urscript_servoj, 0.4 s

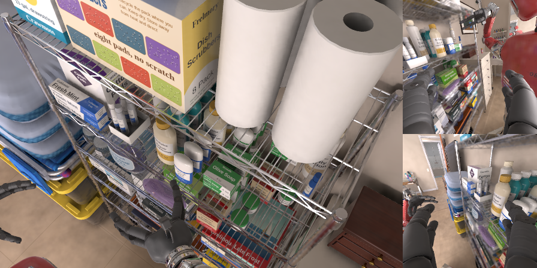R joints 58 104 32 140 -59 70 -42, 248 -241 1383, 89 36 -29, 37 -93 -1, 126, tips 18 -74 147, 18 74 147, -18 74 147, -18 -74 147. L joints 43 27 0 121 -56 86 -126, 358 110 1214, -23 -97 -7, -95 24 -19, 126, tips 18 74 147, 18 -74 147, -18 -74 147, -18 74 147. Torso joints 407. Camera -57 -295 2108, 55 -11 -83, -17 -98 2
servoj([1.0080, 1.8239, 0.5602, 2.4474, -1.0252, 1.2271, -0.7412]) # right
rq_move(0) # right
set_thumb([0.018, -0.074, 0.147]) # right
set_index([0.018, 0.074, 0.147]) # right
set_middle([-0.018, 0.074, 0.147]) # right
set_ring([-0.018, -0.074, 0.147]) # right
servoj([0.7504, 0.4653, 0.0043, 2.1090, -0.9740, 1.5010, -2.2047]) # left
rq_move(0) # left
set_thumb([0.018, 0.074, 0.147]) # left
set_index([0.018, -0.074, 0.147]) # left
set_middle([-0.018, -0.074, 0.147]) # left
set_ring([-0.018, 0.074, 0.147]) # left
set_torso([0.407])

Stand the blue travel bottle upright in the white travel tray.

servoj([1.0335, 1.8269, 0.5917, 2.4357, -1.0020, 1.2456, -0.7401]) # right
servoj([0.7800, 0.4677, 0.0142, 2.1319, -0.9680, 1.4941, -2.1809]) # left
set_torso([0.366])
